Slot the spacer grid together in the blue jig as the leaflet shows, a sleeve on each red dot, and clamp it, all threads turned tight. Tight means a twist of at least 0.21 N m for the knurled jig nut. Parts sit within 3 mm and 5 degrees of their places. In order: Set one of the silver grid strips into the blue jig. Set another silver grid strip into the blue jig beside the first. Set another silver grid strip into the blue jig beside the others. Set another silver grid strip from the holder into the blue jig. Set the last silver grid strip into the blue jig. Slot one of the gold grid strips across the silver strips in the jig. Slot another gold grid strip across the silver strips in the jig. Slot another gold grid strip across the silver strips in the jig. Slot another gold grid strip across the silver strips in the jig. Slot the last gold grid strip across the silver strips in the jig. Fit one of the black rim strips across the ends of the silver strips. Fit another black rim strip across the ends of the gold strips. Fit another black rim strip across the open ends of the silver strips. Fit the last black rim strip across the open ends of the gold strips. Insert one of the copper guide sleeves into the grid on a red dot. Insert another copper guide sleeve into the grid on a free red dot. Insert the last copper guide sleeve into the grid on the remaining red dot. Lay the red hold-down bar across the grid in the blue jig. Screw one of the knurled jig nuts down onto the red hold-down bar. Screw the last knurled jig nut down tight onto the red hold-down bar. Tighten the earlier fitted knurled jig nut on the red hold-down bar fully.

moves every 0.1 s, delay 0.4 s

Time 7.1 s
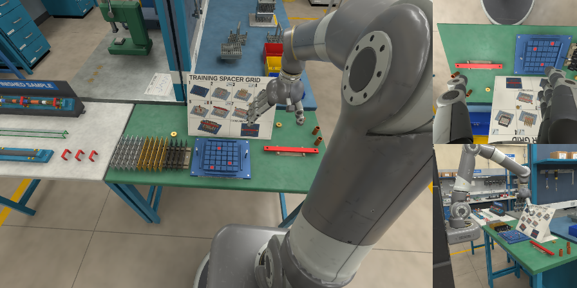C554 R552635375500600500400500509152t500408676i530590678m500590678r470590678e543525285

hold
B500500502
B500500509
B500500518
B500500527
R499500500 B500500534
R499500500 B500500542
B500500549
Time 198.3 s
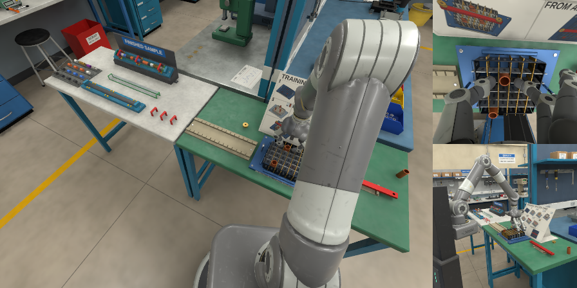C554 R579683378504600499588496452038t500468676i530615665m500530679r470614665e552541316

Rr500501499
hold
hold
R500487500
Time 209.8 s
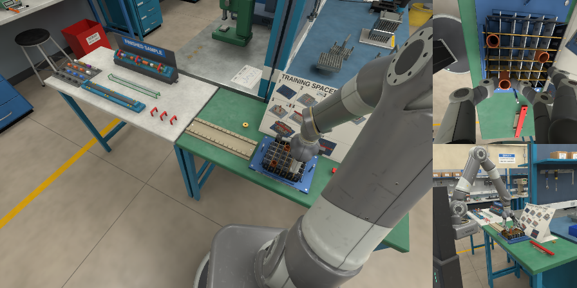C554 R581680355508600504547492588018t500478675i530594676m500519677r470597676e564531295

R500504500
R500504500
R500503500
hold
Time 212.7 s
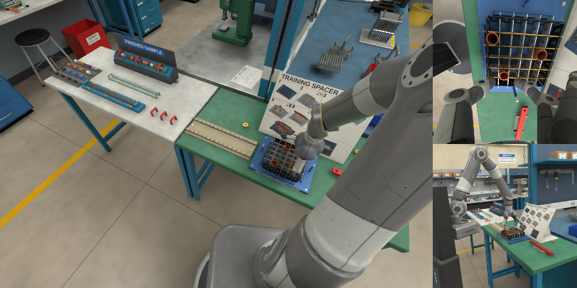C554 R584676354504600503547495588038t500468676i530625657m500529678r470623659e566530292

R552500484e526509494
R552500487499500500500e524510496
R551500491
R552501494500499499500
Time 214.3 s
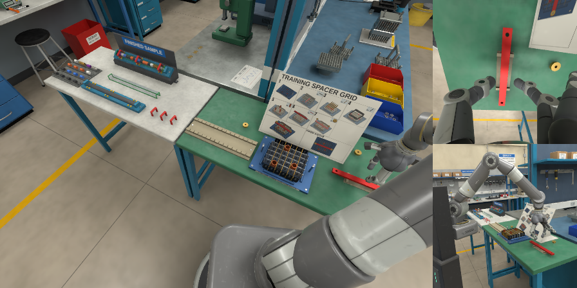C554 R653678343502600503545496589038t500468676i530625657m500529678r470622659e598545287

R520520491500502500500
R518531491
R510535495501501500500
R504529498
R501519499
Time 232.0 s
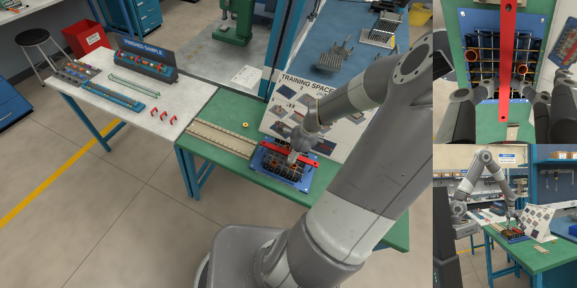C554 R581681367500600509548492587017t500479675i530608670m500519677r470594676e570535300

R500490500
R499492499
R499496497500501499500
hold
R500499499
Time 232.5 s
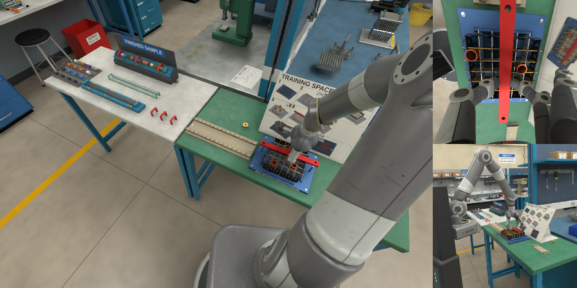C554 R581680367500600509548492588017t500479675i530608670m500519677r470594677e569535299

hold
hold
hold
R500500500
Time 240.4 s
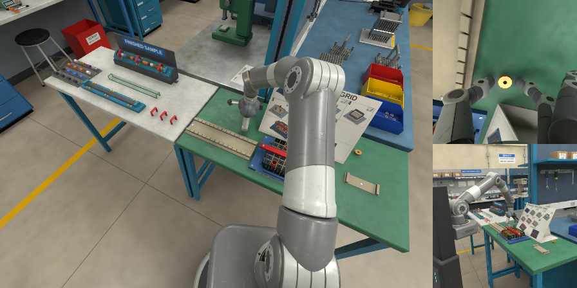C554 R537697424501600503523497597041t500466676i530622659m500531678r470624657e553572342

Rt500505499i500501499m500493499r500497502
Rt500510497i500497502m500487496r500493506
Rt500513496i500494505m500483494r500493506
Rt500511497i500493506m500486495r500492506
Rt500510498i500495504m500487496r500492506
Ri500495503r500492506
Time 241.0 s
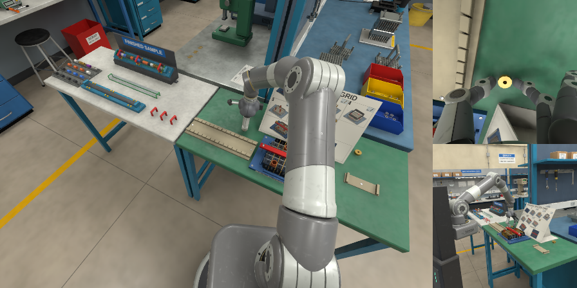C554 R537697424501600503523497597032t500470675i530621661m500526677r470622659e553572342

Ri500496503r500492505
Rm500485495r500492505
Rt500510497r500492505
Ri500501499r500492504
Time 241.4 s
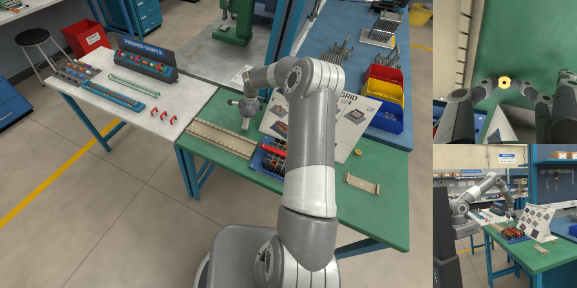C554 R537697424501600503523497597023t500475675i530612667m500521676r470613666e553572342

hold
R500494500
R500483500r500495502
R500469500
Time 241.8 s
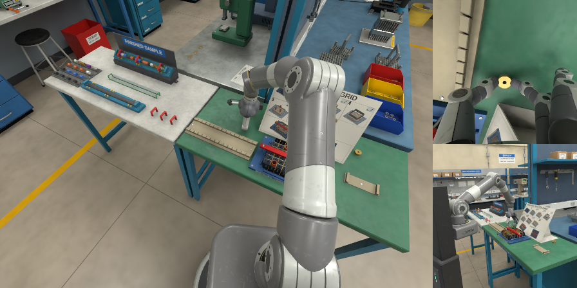C554 R537697424501600503523497597023t500475675i530608670m500522676r470604672e553572342

R500458499
R497455493499501501500
R493460482498504501500
R489472470498508500500
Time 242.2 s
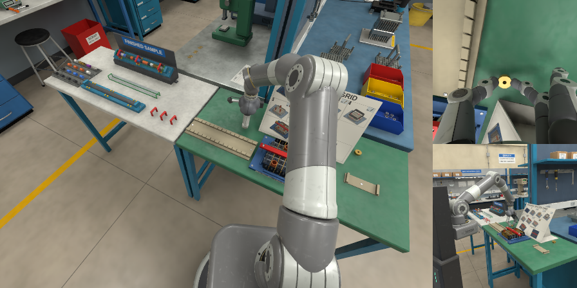C554 R537692424501600503523497597023t500475675i530604673m500522676r470597675e553570341

R487486460498512500500e496470476
R494496454498516500500e499472474
R507499454499521500500
R520500457499525501500
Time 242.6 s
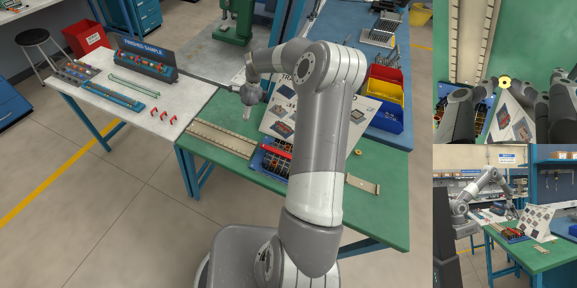C554 R535674419500600502527498596023t500475675i530603673m500522676r470595676e552558333

R530499462499527501500
R537500467499527500500
R540500470499526500500
R542500473500526500500
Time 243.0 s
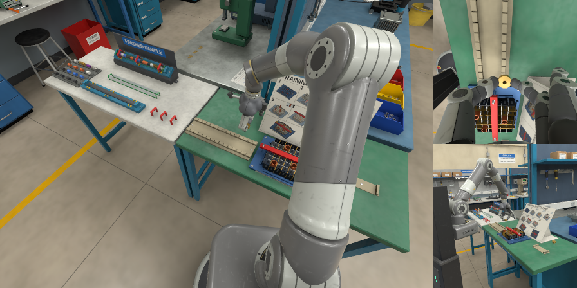C554 R535672399501600501553499585023t500475675i530603673m500522676r470595676e551545322

R543500474500526499500
R542499475499526499500
R543499476499526499500
R543500475500526499500
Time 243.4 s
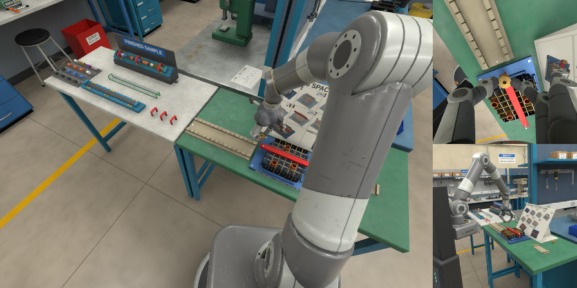C554 R552672384500600501583499556023t500475675i530603673m500522676r470595676e553538311

R543500475500526499500
R542500475500526499500
R543500475499526499500
R542500476499525499500e512499493
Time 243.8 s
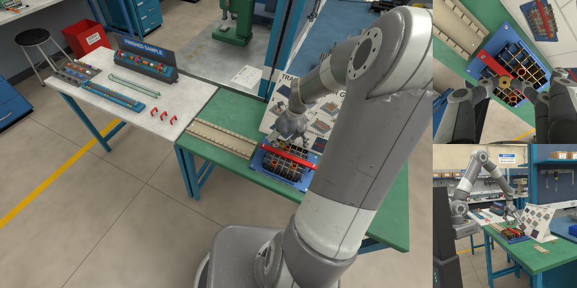C554 R571672373502600500598498518023t500475675i530603673m500522676r470595676e556534304

R540501477500524499500
R532505481500519499500
R519510488499512500500
R509511495499506500500
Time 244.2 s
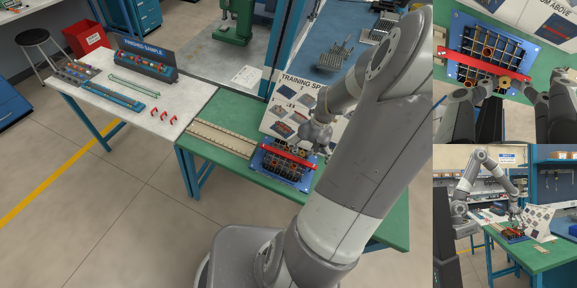C554 R591672362502600499597498477023t500475675i530603673m500522676r470595676e559532300

R504506499500502499500
hold
hold
hold
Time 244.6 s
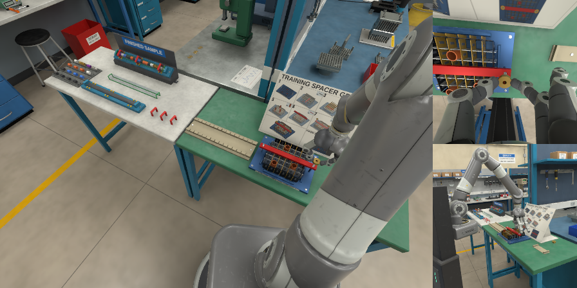C554 R602675355502600498588497453023t500475675i530603673m500522676r470595676e564533299

hold
hold
hold
R499503500
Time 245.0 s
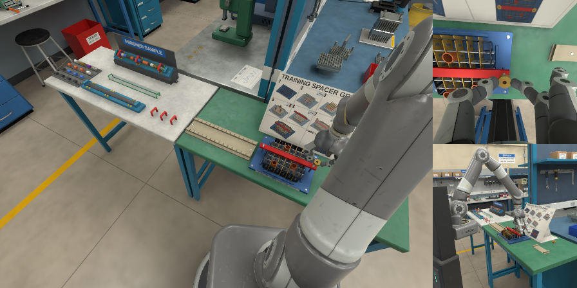C554 R603676355503600498588497453023t500475675i530603673m500522676r470595676e565534300

R498505500501500500500
R499505500
R500503500
R500502500
R501501500
R501501500
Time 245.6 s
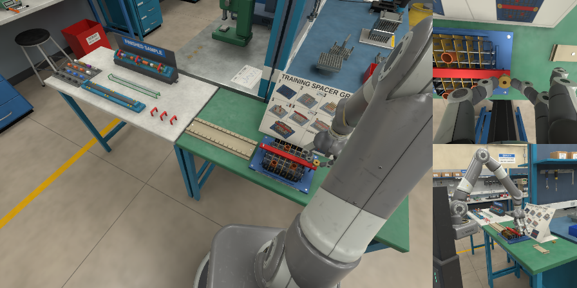C554 R602677355503600499588497453023t500475675i530603673m500522676r470595676e565534300

hold
R500500501
R499500501
hold
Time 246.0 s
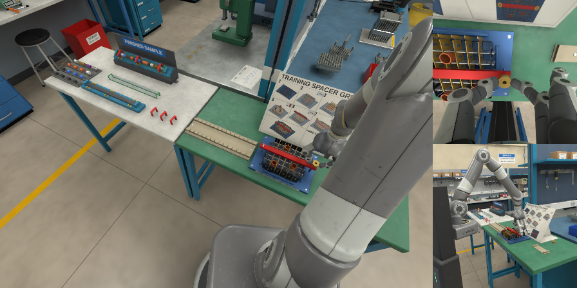C554 R603678355503600499588497453023t500475675i530603673m500522676r470595676e565534301

R499500500
R499500499
R499500498
hold
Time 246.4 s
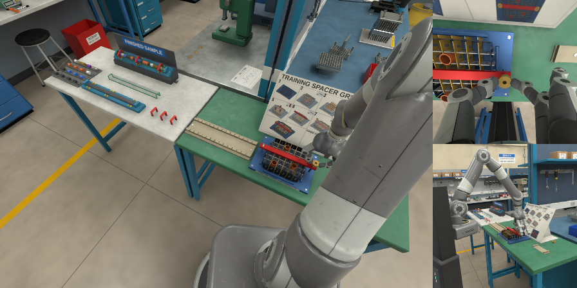C554 R603679355503600499588497453023t500475675i530603673m500522676r470595676e565535301

R501499499
R501500500
hold
R500503501
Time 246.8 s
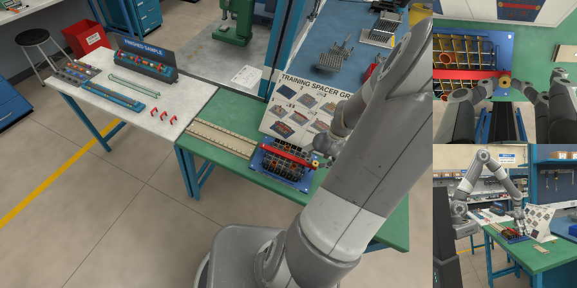C554 R602679355503600499588497453023t500475675i530603673m500522677r470595676e565534301

R500505500
hold
hold
hold
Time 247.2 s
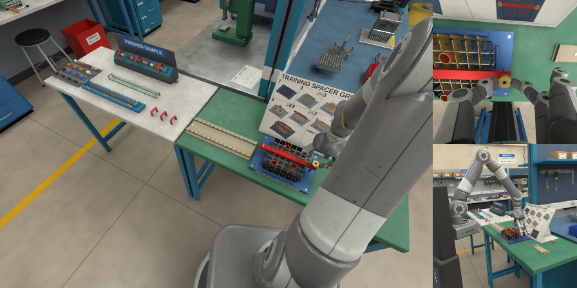C554 R602679355503600499588497453023t500475675i530603673m500522677r470595676e565535301

R500501500t500509497m500487496
Rt500504499i500502499m500494499
Rt500499500i500501500m500501500
Rt500498500m500502500
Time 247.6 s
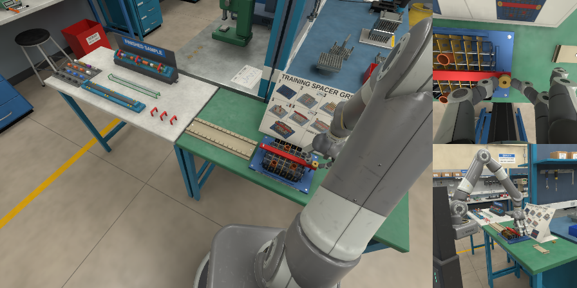C554 R602680355503600499588497453023t500475675i530603673m500522677r470595676e566535302

Rt500498500
Ri500499501
R500500499t500499500i500501499m500501500r500504498
R497500493500500501500t500499500i500502499
R493499486500500503500
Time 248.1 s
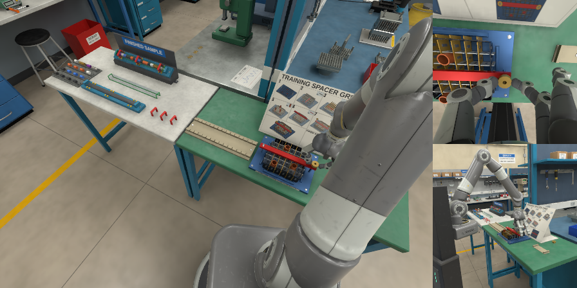C554 R602680355503600499588497453027t500474675i530604673m500524677r470595676e566535302

R498499482t500499500i500510494m500501500r500512494
R510499484t500499500i500513490m500502501r500519489
R513500498t500499500i500511492r500519488
R509500517t500499500i500507495m500502501r500514489
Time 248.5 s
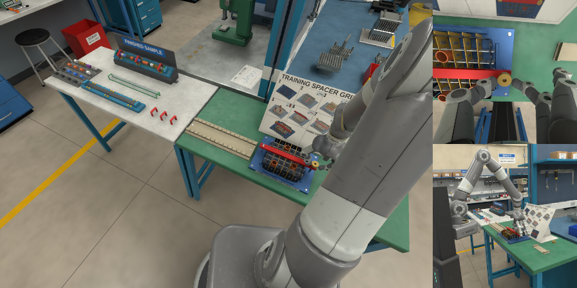C554 R601680353502600499588498453029t500472675i530605672m500525677r470598675e566535301

R512500525i500505496r500508493
R523500527501501499500i500506495r500505496
R509501523i500506494
R481500521t500508499
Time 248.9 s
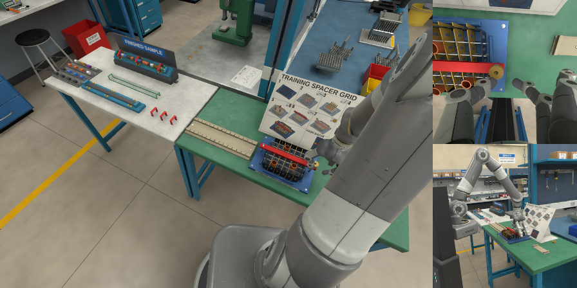C554 R604680349500600499588500453032t500471676i530615666m500526678r470616664e568534299

R470498509i500503497
R482499488t500501500i500503498r500501499
R488500476
R480501474m500494499
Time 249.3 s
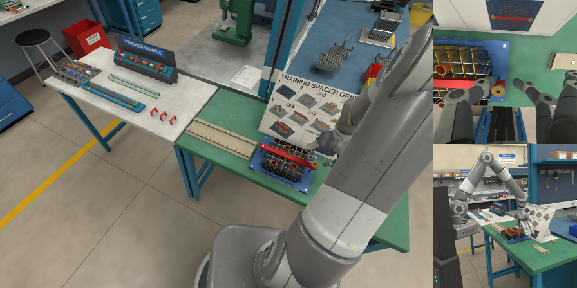C554 R606681359499600499588500452035t500469676i530621660m500527678r470623658e569538305

R493500478m500492498
R521500478m500491498
R530500491m500497499
R518500513500500501500m500501500
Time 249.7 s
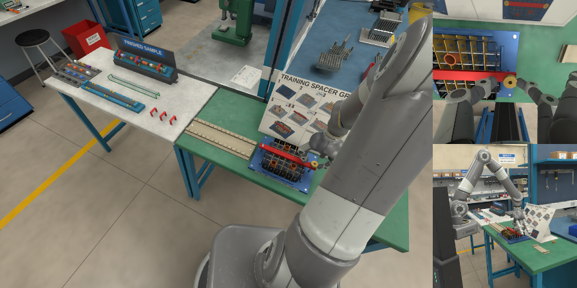C554 R598680355500600500588500452039t500471676i530625657m500534679r470624658e564535303

R512500524e511510512
R522500526e513511512
R509501522t500507499
R480500521t500508498
